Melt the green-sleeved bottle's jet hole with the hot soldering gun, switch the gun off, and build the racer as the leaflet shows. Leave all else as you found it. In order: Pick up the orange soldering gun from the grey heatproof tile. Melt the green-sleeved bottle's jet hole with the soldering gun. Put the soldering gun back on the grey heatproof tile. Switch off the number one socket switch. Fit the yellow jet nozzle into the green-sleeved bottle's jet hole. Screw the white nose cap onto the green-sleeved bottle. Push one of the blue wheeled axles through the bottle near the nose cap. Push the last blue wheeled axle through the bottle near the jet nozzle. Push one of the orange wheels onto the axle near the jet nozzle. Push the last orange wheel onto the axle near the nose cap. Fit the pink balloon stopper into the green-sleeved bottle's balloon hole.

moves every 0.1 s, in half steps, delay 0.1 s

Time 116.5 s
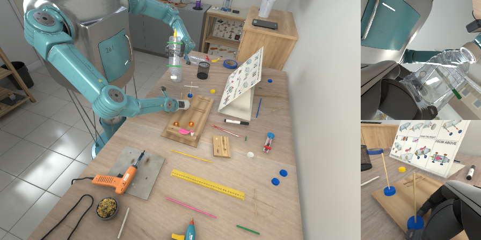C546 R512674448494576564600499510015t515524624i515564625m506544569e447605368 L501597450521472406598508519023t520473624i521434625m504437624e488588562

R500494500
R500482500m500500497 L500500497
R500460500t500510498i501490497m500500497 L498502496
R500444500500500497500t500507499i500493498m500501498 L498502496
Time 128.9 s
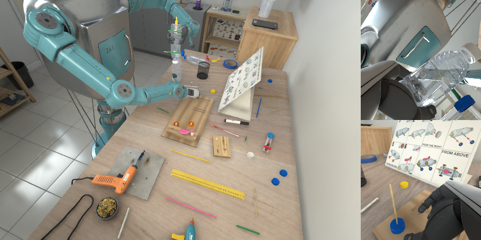C546 R527667465500577564600500500029t515516625i515577625m506544574e450611388 L501596482506492401600500506021t520471623i520434625m504437624e476572577

hold
R500502506
R499506516
R500512527
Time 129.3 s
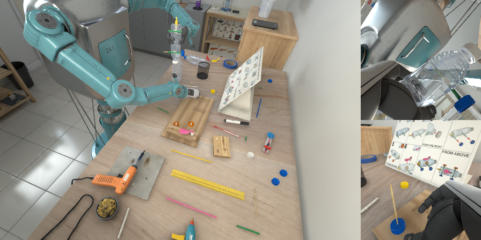C546 R527668466500577564600500500029t515516625i515577625m506544574e450611388 L501596482506492401600500506021t520471623i520434625m504437624e476572577

R499518534501502501500
R499518534
R500518524
R501516517
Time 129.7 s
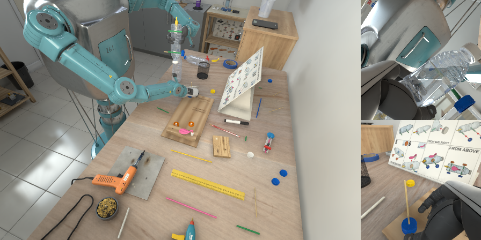C546 R526671472500576565600500500029t515516625i515577625m506544574e450613395 L501596482506492401600500506021t520471623i520434625m504437624e476572577

R499516513
R500512511
R500510508
hold
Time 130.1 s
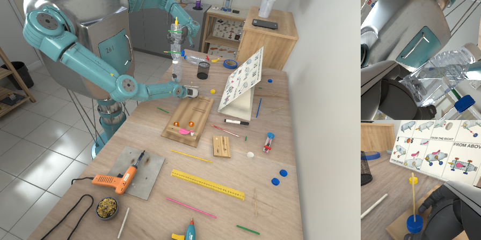C546 R526674475500576565600500499029t515516625i515577625m506544574e450613400 L501596482506492401600500506021t520471623i520434625m504437624e476572577

hold
hold
Rt500506500i500495500
hold
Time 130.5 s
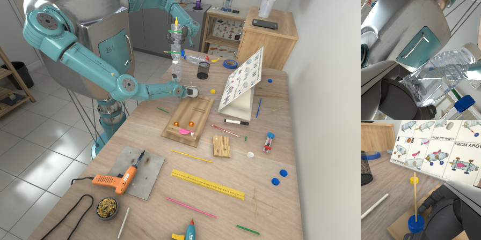C546 R526674475500576565600500500029t516517625i515577625m506544574e450613400 L501596482506492401600500506021t520471623i520434625m504437624e476572577

R500502500
Rt499505500i500496500
R500502500t499504500i500496500
Rt499505500i500496500
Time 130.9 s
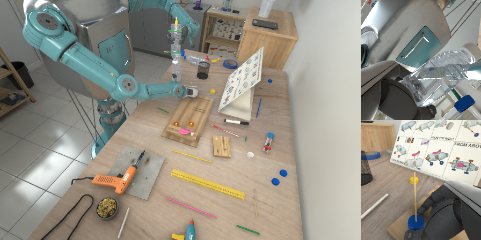C546 R526674475500576565600500499020t516522625i515572625m506544574e450613401 L501596482506492401600500506021t520471623i520434625m504437624e476572577

Rt499505500i500496500
Rt499505500i500495500
Rt499506500
Rt499503499i500498499
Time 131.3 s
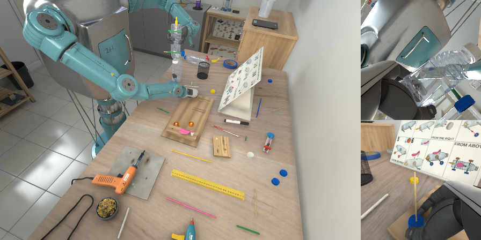C546 R526674475500576565600500499015t517526625i515569626m506544574e450613401 L501596482506492401600500506021t520471623i520434625m504437624e476572577

Rt499507498i500494499m500500498
Rt499510497i501490498m500500497
Rt499511497i501490498
Rt500511497i501488497m500500497
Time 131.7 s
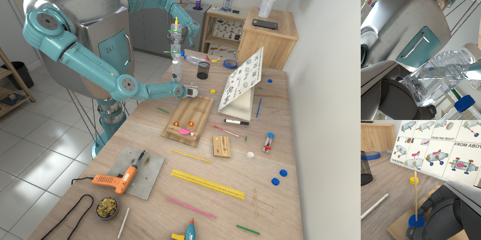C546 R526674475500576565600500499013t516528624i515568626m507544572e450613401 L501596482506492401600500506021t520471623i520434625m504437624e476572577

Rm500500497
Ri501489497m500500497 Lt502491498i500509498
Rm500500497
R499498499
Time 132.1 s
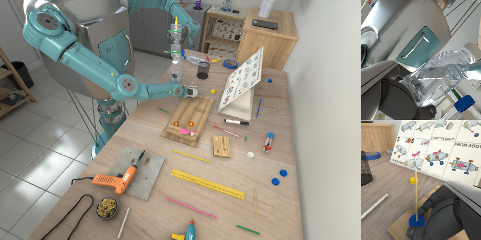C546 R526674475500576565600500500013t516528624i515568625m507544569e450613401 L501596482506492401600500506021t520471623i520434625m504437624e476572577

R499490499m500500497 L501500499
R500472500t500509498i501491498m500500497 L501500496
R501450501499498499500t500506499i501494499m500500497e511484470 L501500493
R503432497497498494500t500505499i501495499e517476461 L501500493
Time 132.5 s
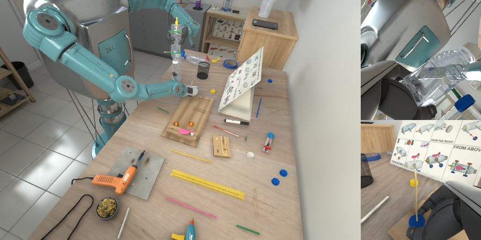C546 R526670475500576565600500500013t516528624i515568625m507544565e450613399 L501596481506492401600500507021t520471623i521434625m504437624e476572577

R504422496497498489500i501494499m500500501e515474457 L504500493
R507416493494496480500e510478460 L504500493
R511418488489494474500e508480461 L502500491
R514420485489494471500m500500501e507482466 L502500491
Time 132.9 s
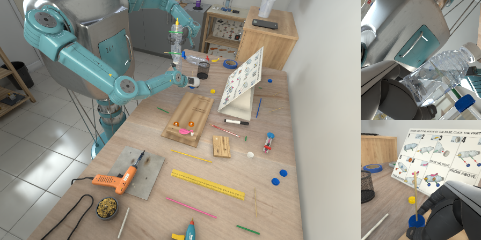C546 R528654474507579561599489502014t516527624i515568625m507544566e452608390 L502596480506492401600500506021t520471623i521434625m504437624e478572576

R514424485489494468500e503486470 L502500491
R514424485489492465500t501505499 L502500491
R514426485489492465500 L502500491
R515424484487494467500 L504500493
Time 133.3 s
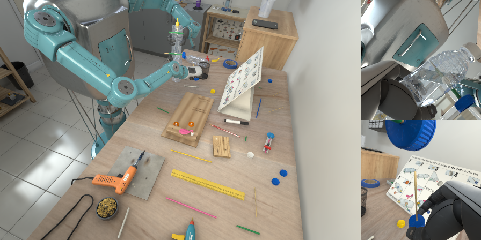C546 R531637470524580555594466509014t516527624i515568625m507544566e453605384 L502596478506492401600500506021t520471623i521434625m504437624e479573575

R515424484487494467500m500500501 L504500493
R514426485489494465500e505480477 L501502493
R514426485489494465500e506480479 L501502493
R514430485487494467500 L502500491
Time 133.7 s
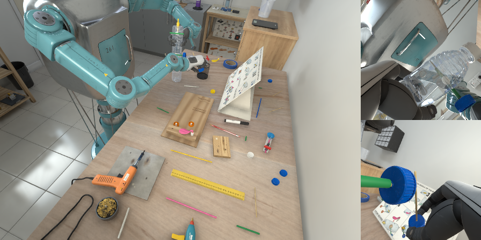C546 R535621467542576549581444517014t516527625i515568625m507544567e454602379 L503596476506492401600500506021t520471623i521434625m504437624e480574574

R514436488487492467500 L502500491
R514444491489492465500 L502500491
R513450495489494465500 L502500491
R513456498487494467500t500506499 L502500491
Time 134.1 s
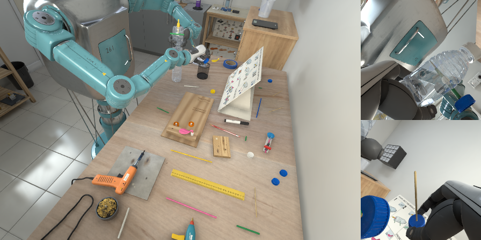C546 R539607464558568545564428526014t516527625i515568625m507544567e455599375 L503596474506492401600500506021t520471623i521434625m504437624e481574574

R513458498487494467500 L504500493
R514458497489494465500 L504500493
R514458497490494466500 L502500491
R515460498489494465500t501507498i501493498m500500499 L502500491
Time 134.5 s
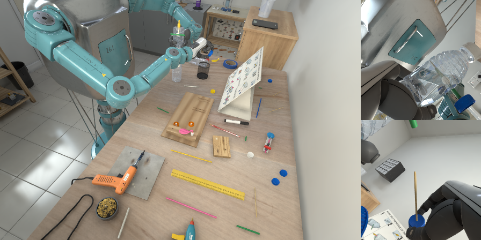C546 R542598463572555542543417536014t516527625i515568625m507544567e454600376 L504596473506492401600500506021t520471623i521434625m504437624e482575572

R515460498489494465500t501508498i501492498m500501498 L504500493
R513460498487494467500t501509498i501491498 L504502493
R513458498487494467500t501510498i501490498m500501498 L502500491
R504464498490494469500t500511497i501489497m500500498 L502500491
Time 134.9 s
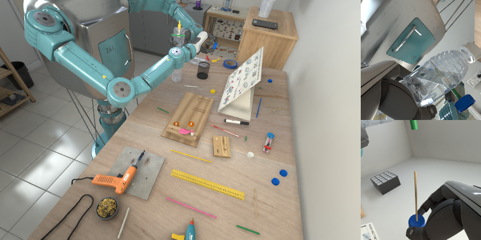C546 R545588463582540542519413545014t516528624i515568625m507545565e454602379 L505596471506492401600500506021t520471623i521434625m504437624e483576571

R487474502492494476500t501511497 L501500493
R476482502495498485500 L501500493
R470492503497500492500t500508498i501493498m500500499
R475498504t500505499i501495499m500500501
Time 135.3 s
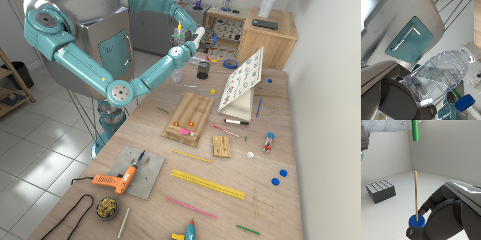C546 R543583463586529542505414550013t516528624i515568625m507545563e452605380 L505596469506492401600500506021t520471623i521434625m504437624e484576570

Rm500500502
hold
Rm500500502
hold
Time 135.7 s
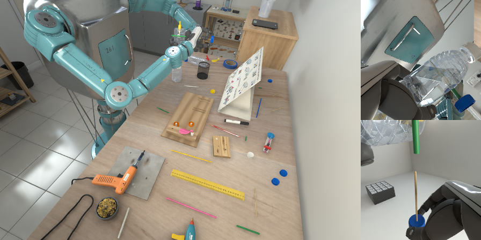C546 R540583464586529542504414550014t516527624i515568625m507545565e451606379 L505596469506492401600500507021t520471623i521434625m504437624e484576570

R497500500501498499500
R493498502
R489498503
R483498504499498499500
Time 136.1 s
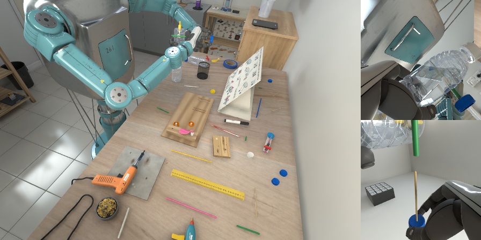C546 R539582464586528543503413550014t516527624i515568625m507545566e451607379 L505596469506492401600500506021t520471623i521434625m504437624e484576570

R480500504
R483500504
R480500504
R475500504
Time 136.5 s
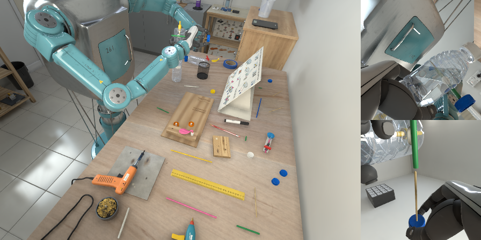C546 R536582465586528543502414550014t516527624i515568625m507545566e450607377 L505596469506492401600500507021t520471623i521434625m504437624e484576570

R465502506e491500483
R458502507e488500481
R449502508e486502479
R445504509e485506481
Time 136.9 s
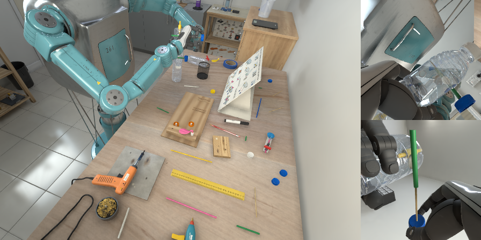C546 R528583466586528543502414550014t516527624i515568625m507545566e448607374 L505596469506492401600500507021t520471623i521434625m504437624e484576570

R448504509e485506484
R451504509e487506488
R459502506
R468502506
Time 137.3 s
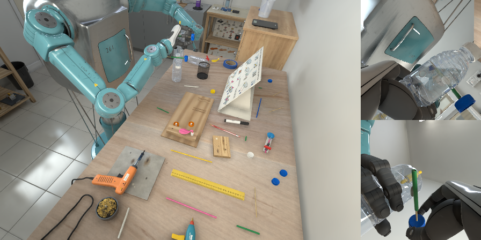C546 R517583467586528543502414551014t516527624i515568625m507545566e445608371 L505596469506492401600500506021t520471623i521434625m504437624e484576570

R478502504 L501500499
R486502503
R492500503
R496500502
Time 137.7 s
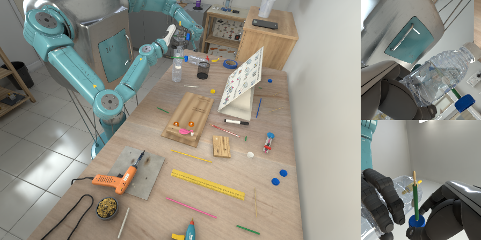C546 R512584468586528543502414550014t516527624i515568625m507545566e443609370 L505596469506492401600500506021t520471623i521434625m504437624e484576570

hold
hold
Rt500504499i501496499m500500501
Rt500501500i500499500m500500501
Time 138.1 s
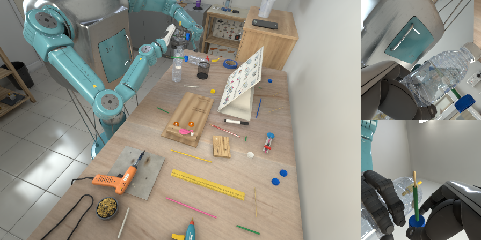C546 R512584468586528544502414550014t516527624i515568625m507545566e443609370 L505596469506492401600500507021t520471623i521434625m504437624e484576570

Rt500499500i500501500m500500499
Rt500499500i500501500m500500499
Rt500498500i500502500
Rt500497500i500502500
